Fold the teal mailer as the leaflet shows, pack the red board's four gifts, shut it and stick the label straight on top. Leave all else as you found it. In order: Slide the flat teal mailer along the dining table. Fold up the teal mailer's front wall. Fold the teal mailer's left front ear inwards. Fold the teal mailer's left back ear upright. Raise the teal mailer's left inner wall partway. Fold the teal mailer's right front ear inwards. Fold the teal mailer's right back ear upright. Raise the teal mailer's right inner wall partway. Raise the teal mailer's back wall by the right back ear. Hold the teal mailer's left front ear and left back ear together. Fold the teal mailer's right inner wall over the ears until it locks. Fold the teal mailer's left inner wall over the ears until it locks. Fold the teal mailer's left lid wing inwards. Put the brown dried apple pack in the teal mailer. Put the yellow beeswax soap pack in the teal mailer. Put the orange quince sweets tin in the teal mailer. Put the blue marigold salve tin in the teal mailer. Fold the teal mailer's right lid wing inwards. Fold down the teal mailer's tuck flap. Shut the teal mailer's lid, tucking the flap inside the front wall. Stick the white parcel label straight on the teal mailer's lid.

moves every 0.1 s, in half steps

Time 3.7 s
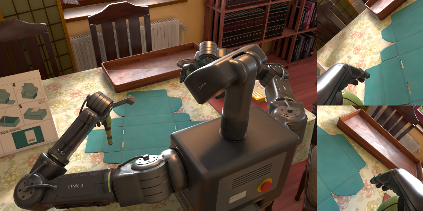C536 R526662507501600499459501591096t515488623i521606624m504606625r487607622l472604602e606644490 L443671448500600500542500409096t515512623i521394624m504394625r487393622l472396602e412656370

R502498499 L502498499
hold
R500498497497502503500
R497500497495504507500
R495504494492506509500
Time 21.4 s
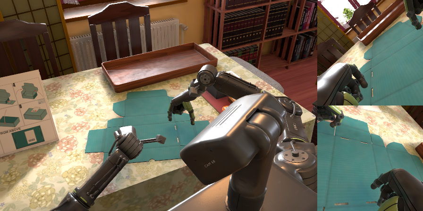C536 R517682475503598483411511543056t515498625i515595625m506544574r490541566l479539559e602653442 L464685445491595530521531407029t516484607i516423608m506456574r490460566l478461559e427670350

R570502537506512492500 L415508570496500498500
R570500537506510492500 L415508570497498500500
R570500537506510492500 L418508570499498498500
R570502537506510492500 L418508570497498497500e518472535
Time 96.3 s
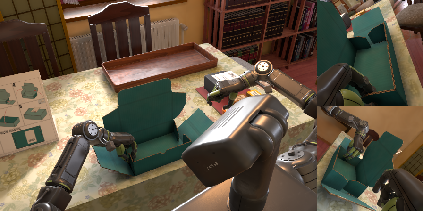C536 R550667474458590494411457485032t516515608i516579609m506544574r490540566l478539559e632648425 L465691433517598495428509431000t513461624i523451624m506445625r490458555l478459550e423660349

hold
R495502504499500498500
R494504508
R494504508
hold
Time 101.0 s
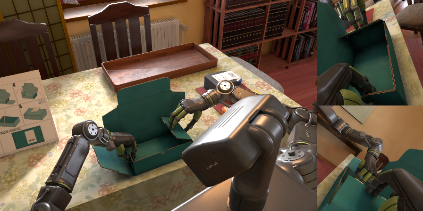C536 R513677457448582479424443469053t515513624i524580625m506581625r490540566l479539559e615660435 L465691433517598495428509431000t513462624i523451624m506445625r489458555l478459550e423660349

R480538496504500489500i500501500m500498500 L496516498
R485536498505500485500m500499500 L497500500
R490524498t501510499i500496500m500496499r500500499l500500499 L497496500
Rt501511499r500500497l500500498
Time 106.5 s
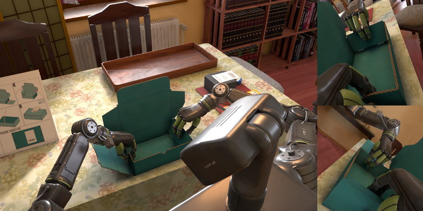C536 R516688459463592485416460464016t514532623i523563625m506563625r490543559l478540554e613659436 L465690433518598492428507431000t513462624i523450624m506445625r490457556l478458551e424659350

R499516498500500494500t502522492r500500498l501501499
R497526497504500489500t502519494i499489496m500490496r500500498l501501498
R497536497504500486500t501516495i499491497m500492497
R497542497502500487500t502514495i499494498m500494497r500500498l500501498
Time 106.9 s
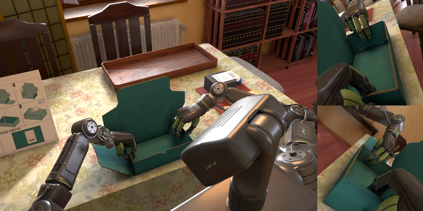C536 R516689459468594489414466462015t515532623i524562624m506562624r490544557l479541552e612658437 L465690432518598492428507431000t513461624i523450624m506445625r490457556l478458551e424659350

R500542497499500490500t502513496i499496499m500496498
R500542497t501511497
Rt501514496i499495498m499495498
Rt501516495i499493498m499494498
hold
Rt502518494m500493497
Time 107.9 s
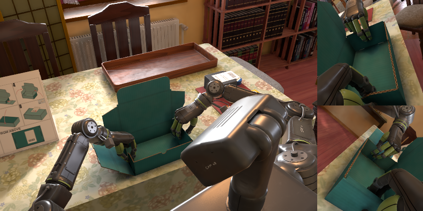C536 R516689460479598494411478461011t516534623i523560624m506560623r490544556l478542551e610655439 L465690432518598491428507431000t513461624i523450624m506445625r490457556l478458551e424659350

R495506494504502475500i498486495m499487494
R495504494502502485500
R496504495497500497500i498488495
R500502497494500511500
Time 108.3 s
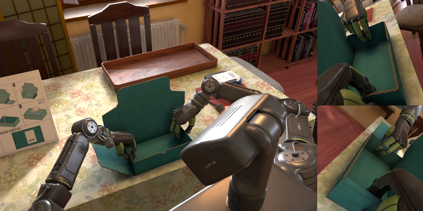C536 R516689459489599496409488461007t515535623i523558624m505558623r490544555l478542551e607653440 L465690433518598492428507431000t513461624i523450624m506445625r490457556l478458551e424659350

R502502499489500521500e522510489 Li499504498m500507497
R503504500487500525500
R504504499487502527500
R504506499485502529500
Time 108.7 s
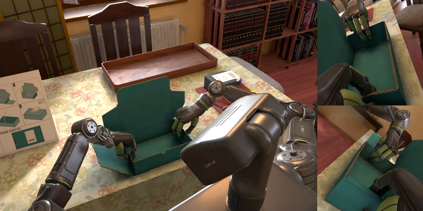C536 R516689459471595489413469462008t515535623i522558624m505558623r490545557l478542551e611656438 L465690433518598492428507431000t513461624i523451624m507445625r490457556l478458551e424659350

R503506500486502526500
R502506499
R500506497494502505500
hold
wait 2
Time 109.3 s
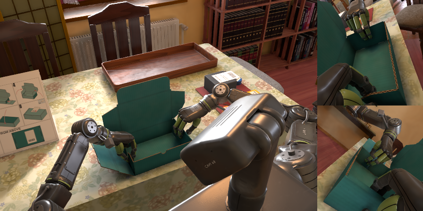C536 R516689460463592486416461463008t515536623i522558624m505559624r490545558l478542551e614658436 L465690433518598492428507431000t513461624i523451624m507445625r490457556l478458551e424659350

R497514497499500490500t504527487i499489496m500489494
R496522495504500478500t503523490i499491497m501491495
R496530495507502472500t503520492i499493497m501493496r500499499
R496536495507502472500t502517493i499495498m500495497r500499499
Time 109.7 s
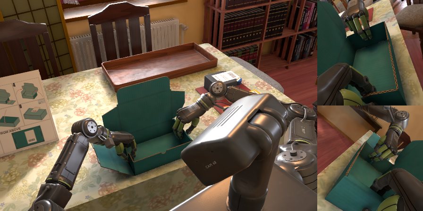C536 R516689460474596492412473462005t515537622i523556623m506557623r490545557l478542551e611656438 L465690433518598492428507430000t513461624i523451624m507445625r490457556l478458551e424659350

R496536495501500480500t502515494i500497498m500497498
Rt501513496i500497499
R499534496i500497499m500497499
Rt501509497i499498499m500498499
Rt500503499i500499500m500499500
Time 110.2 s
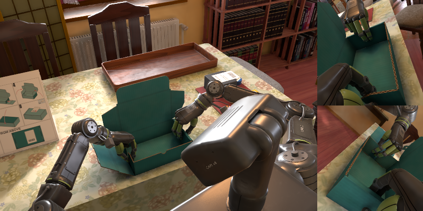C536 R516690460480598496410480461005t516537622i523557623m506558623r490544556l478542551e610655439 L465690432518598492428507430000t513461623i523451624m507445625r490457556l478458551e424659350

Rt500499500i500501500m500501500
Rt500498500i500502500m500502500 Lt506487496m499508497
Rr500500501
Ri500501500
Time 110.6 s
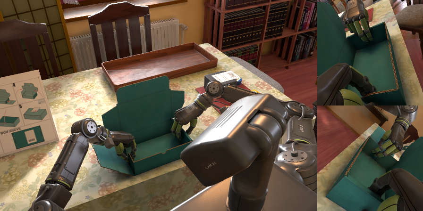C536 R516690460480598495410480461011t515533622i523559623m506559623r490544555l478542550e610655439 L465690432518598492429507430000t513461624i524450624m507445625r490457556l478458551e424659350

Rt500502499
hold
Rr500501502
Rt500503499
hold
Rt501503499
Rt501504499
Lt504490497i499503499m499506497
Rr499501502 Lt501497499i500501500m500502499
Lt500501500i500499500m500499500
Rt501504499 Lt500503500i500497500m500497500
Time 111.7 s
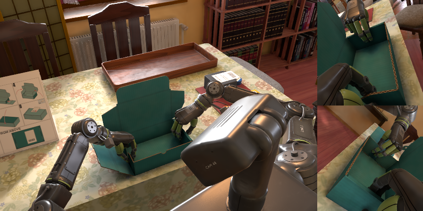C536 R516690460480598496410480461010t515534622i523559623m506560623r490544556l478542551e610655439 L465690432518598491428507430001t512463624i524450624m507444626r490457556l478458551e424659350

Rr500501502 Lt501505500i501495500m500495500
Lt502512500i501486501m500488500r500502503l501502503
Lt502509500i500487501m500491500r500501503l501503505
Rt501504499r499500502 Lm499494500r500502506l501501506
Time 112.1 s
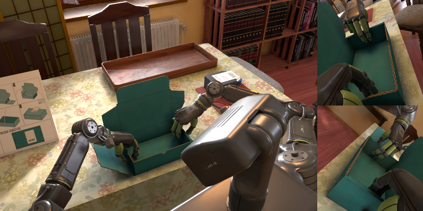C536 R516690460480598496410480461010t516535622i523559623m506560623r490544556l478542551e610655439 L465690432518598491428507431022t514473624i524437625m507434626r490458559l478461554e424659350

Li499496501l501501506
Lr500501504l501501506
Rt501504498 Lr501500505l501500506
Rt501505498 Lr501500506l501500506
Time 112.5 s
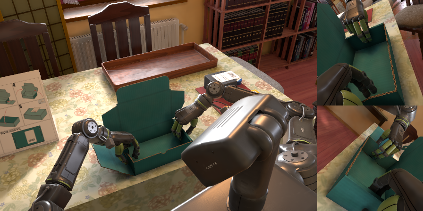C536 R516690460480598496410480461009t516535622i523559623m506560623r489544556l478542551e610655439 L465690432518598492428507431025t515473624i524434626m506433626r490459564l479462560e424659350

Rr500501503 L495498504t500506501i500493500m500494500r500500506l501499504
L493462501t500512501i500487500m500487500r500500505l501500503
L490422498l500499498
Rr501500502 L478404493507500496500r500500499l500500496
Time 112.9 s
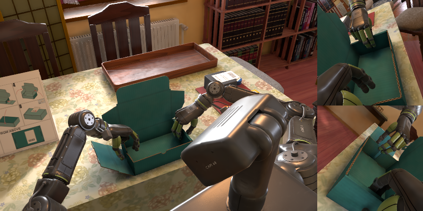C536 R516690460479598496410479461009t516536621i523559623m506560623r490544556l478542551e610655438 L464679432518598492428508431047t514484625i524422626m506421626r490460570l479461563e423655351

L460412490513500494500l500500495
R499530496493500492500 L437426483522502491500i500499500l500500498e473478463
L423442479525502489500r500500498l500500499
L410468473528502489500r500500498
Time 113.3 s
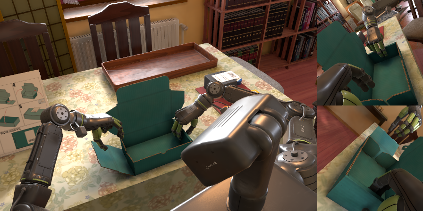C536 R516690460480598496410480462009t516536621i523559623m506560623r490544556l478542551e610655438 L450663428525597509429524434050t514485625i524421626m506420626r490460568l479461560e418651343

L406498468528502489500
Rt501505499r499500502 L403518465528500489500
L411524469525500489500
L446518481515502492500
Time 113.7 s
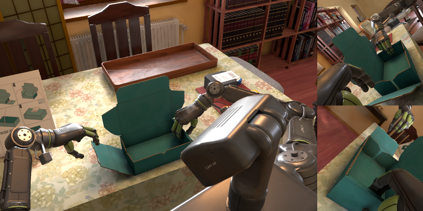C536 R516690460480598496410480462009t516536621i523559623m506560623r490544556l478542551e610655438 L433666422531591526431540440050t514486625i524421626m506420626r490460567l479461560e414658331

Rt501505498r500500501 L482508495
L500502503500500500500
hold
hold
L498500501
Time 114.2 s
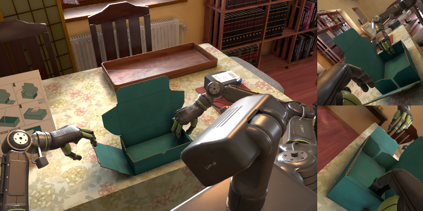C536 R516690460480598496410480462009t516536621i523559623m506560623r490544556l478542551e610655439 L431667421533590528431543442050t514486625i524421626m506420626r490460567l479461560e414660330

hold
L498502504
hold
L498502504
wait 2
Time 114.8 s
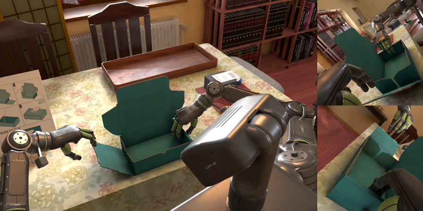C536 R516690460480598496410480462009t516536621i523559623m506560623r490544556l478542551e610655439 L431667421533590528431543441050t514486625i524421626m506420626r490460567l479461560e414660330

L512520492503500495500m500501500
L522542486509500489500e500536463
L519556491512500487500e505544466
L518552503511502485500e511544482
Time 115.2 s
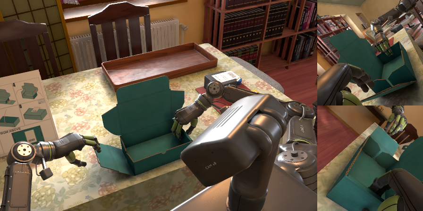C536 R516690460480598496410480462009t516536621i523559623m506560623r490544556l478542551e610655439 L434674419538587533434550444049t514486625i524421626m506421626r490460567l479461560e414666324

Rt501506498 L527526513508502488500
L538494520506502492500
L540478524505508496500
L535480525502516499500
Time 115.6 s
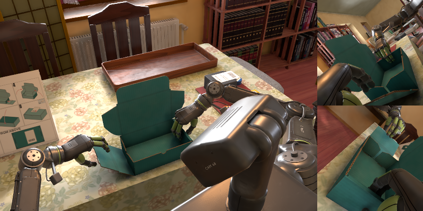C536 R516690460480598496410480462009t516536621i523559623m506560623r490544556l478542551e610655439 L442675423545582536436557449049t514486625i524421626m506421626r490460567l479461560e416670327

L534482526500520500500
L535486525500520500500
L534490523500520500500
L534492523500518500500
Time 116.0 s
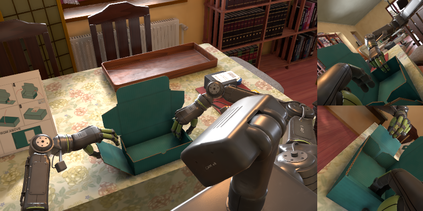C536 R516690460480598496410480461009t516536621i523559623m506560623r490544556l478542551e610655439 L450672428550582529429557460050t514486625i524421626m506421626r490460567l479461560e420668338

L540494524499512498500
L544496526e511494525
L541502523
L537506518
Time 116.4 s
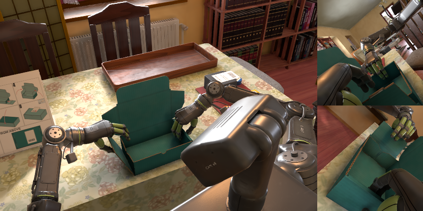C536 R516690460480598496410480461009t516536621i523559623m506560623r490544556l478542551e610655439 L458671432551582525427557463050t514486625i524421626m506421626r490460567l479461560e423667344

L532516515t501499499
L529524515
L525530513498500501500t501497499
L521538511497500505500t501497500
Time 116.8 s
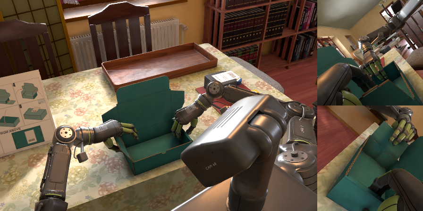C536 R516690460480598496410480461009t516536621i523559623m506560623r490544556l478542551e610655439 L465674435551582526426557463049t515485624i524421626m506421626r490459563l479460559e425669346

Rt500507499 L515546508494500508500t500500501r500500503
L512554505491500511500r500500503
L511552504490502506500t500501500r500501505l501502504
Lr500501507l501503505
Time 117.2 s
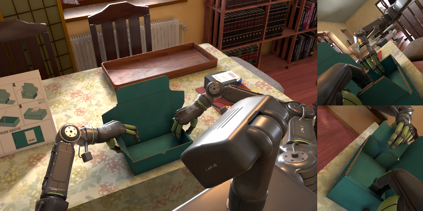C536 R516690460480598496410480462008t515536622i523559623m506560623r490544556l478542551e610655439 L465676436543586527423550462049t515485625i524421626m506421626r490458558l478459555e424668347

Rt501506498 Lr500502508l501503506
Lr500502510l501503507
Rt501506497 Lr500501511
R500502506500500500500 L500502506500500500500r500501512l502503508
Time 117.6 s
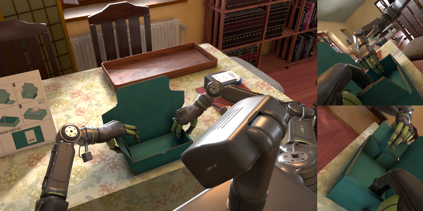C536 R516690460480598495410480462008t515536622i523559623m506560623r490544556l478542551e610655439 L465676436542587527422550462049t515485624i524421626m506421626r490459558l478460555e424668347

Lr500501513l502502508
Lr500500511l501500507
Ri500499500 Lr500499506
Lr500500504l500499506
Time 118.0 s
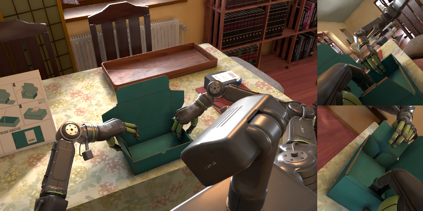C536 R516690460480598496410480462007t516537621i523559624m506560623r490544557l478542551e610655438 L465675437540587529421549462049t515485624i524421626m506421626r490459571l479462559e424667346

R497504500r499499499 Ll500499506
Rt501504499 L501518502493502498500t500495500i500505500m500505500r500501497l500499503
L500524503488500511500r500501495l500499501
Rt500504499r500500499 L500530506483500523500i500506500m500506500r500501494l500499500
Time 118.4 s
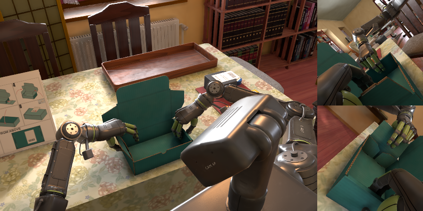C536 R516690460480598496410480462008t516536621i523559624m506560623r489544556l478542551e610655439 L465676437537589527420545460043t515482624i524424626m506425626r490459570l479461558e424666347

L498528504481500524500t500496500i500506500m500506500
L500528503483500520500t500496500i500506500m500506500
Rr501500499 L498526501485500516500i500506500m500506500
Rt500504499 L497528500485500513500t500496500i500506500m500506500
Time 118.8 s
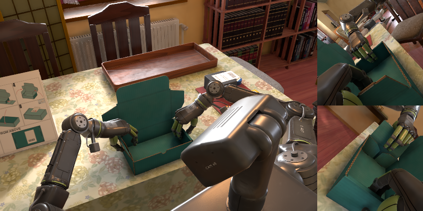C536 R516690460480598496410480462008t516536621i523559624m506560623r489544556l478542551e610655439 L464678437520596519414527456032t515478624i524431626m506432626r490459566l479460554e424660350

L494528500486502512500t500496500i500506500m500506500
L494530500485502510500t500496500i500506500m500506500
L494530500487500509500t499496500i500506500m500506500
Rt500504498 L493530498487500506500t499496500i500506500m500506500
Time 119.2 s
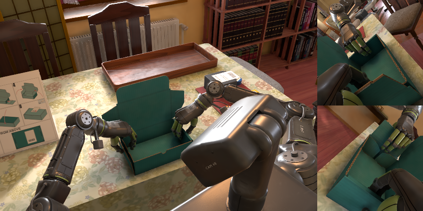C536 R516690460480598496410480462008t516536622i523559624m506560623r490544556l478542551e610655439 L463681436511599513412516455021t515475624i524439626m506439626r490459566l479460558e424657352

L492514497493500504500t499500500i500507500m500506500
L492514497494500502500i500507500m500506500
L492514497i500507500m500506500
L493510498t501494499i500503499m500502499
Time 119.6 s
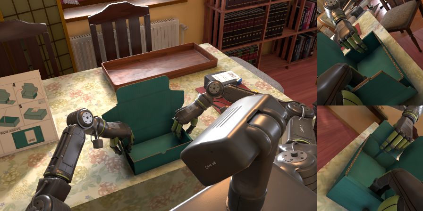C536 R516690460480598496410480461008t516536621i523558624m506560623r490544556l478542551e610655439 L461682436508599510411512455016t515477625i524446626m506446626r490460566l479459558e424657352

L493506498t502481495i498507496m500506496r500500498l500501500
Lt503467489i496513493m499511492r500500497l500501498
Rr499500500 Lt504461484i496515491m498517489l500500498
L493506498t504467486m498517489r500500497l500500498
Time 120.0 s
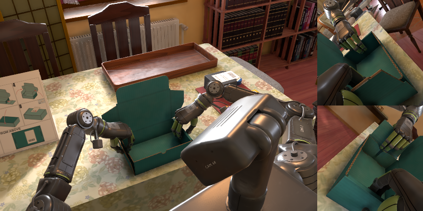C536 R516690461480598496410480461008t516536621i523559624m506560623r490545556l478542551e610655439 L462682436508599510411512457000t515465622i522451624m506449624r490457565l479458557e425657353

Lt504473488r500500497l500500498
Rt501503500r500499499 Li496511494m499509494
Lr500500497l500500498
Rt501502500 Li495512493r500500497l500500498
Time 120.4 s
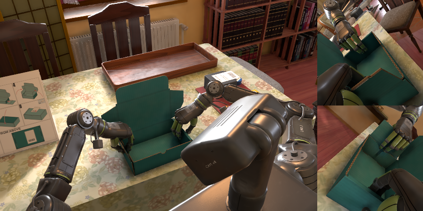C536 R516690461480598496410480461008t516537621i523559624m506560623r489544556l478542551e610655439 L462682436508599511411512456000t516465622i524451624m505452622r489456563l478457556e425657352

Ri500499499
L492502497t502481493i497510495m502508496r500500498
L490482495t499492498i497503499m501503499r500501500l500501500e495484497
Rt500501499 L489462496t499501500i498498501m499499501r500501501l500500501
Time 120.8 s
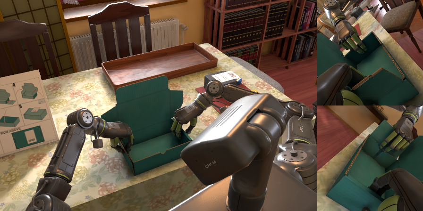C536 R516690461480598496410480461008t516537621i523559623m506560623r490544556l478542551e610655439 L461681436508599510411512456000t516466623i524451624m505452622r489455562l478457555e424656353

L490458498t499502500i499497500m497497500
L490462495t500503499i500496500m498494500
Ri499498500r501500500 L480442486503494495500t500515500i500479499m499478502r500502502l500501501
L463414476506490489500t500526500i500474499m499473503r500503502l501504503
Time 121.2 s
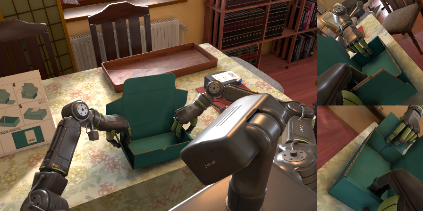C536 R516690461480598496410480462008t516537621i523559623m506560623r490544555l478542550e610655439 L459672435510599510412514454016t515472623i525437626m502444623r490456563l478457556e423651352

Rt500501500 L443410465510486484500t500528500i499476497m502476503l501503503
R500498497r500501501 L429424459513484481500t500522499i498485498m503486501r501503502l500502502e465488445
Rt500501500i500498499 L415450455513484481500t500507500i499497500m504493500r501501501l500501501e466500437
Rr499500500 L407474454513486481500t500493501i500503501r500501501e472514434
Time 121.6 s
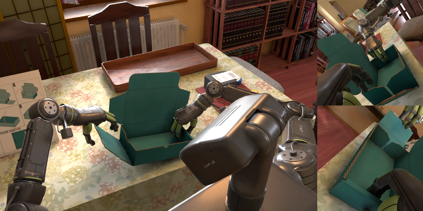C536 R516690460480598495410480462008t516536621i522559624m506560623r491544556l478542551e610655439 L447657428519596519419527447067t515500623i524414624m504420626r490459566l478460558e416649341

Rr499500500 L401502457514484480500t500488502l501501501e476528433
L406518460513486481500t500490501i500502501e483530438
L442516474506492489500
L481504490
